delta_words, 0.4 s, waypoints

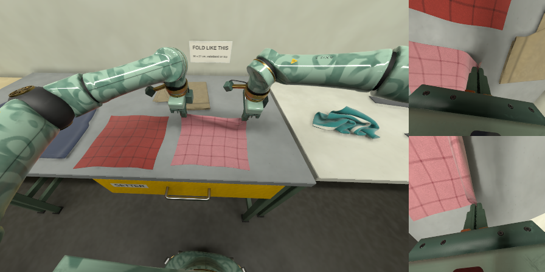R 157 349 405, 2 97 25, 9 -25 96, 2. L -81 346 424, 3 97 24, 8 -24 97, 2. Base. Head 6 49. Camera 1276, 0 75 66, 100 0 0

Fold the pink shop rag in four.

R left 4 up 10 near 56 tipaway 7 tipright 1 close 1 L left 5 up 12 near 55 tipaway 6 tipright 1 close 1 B500500500
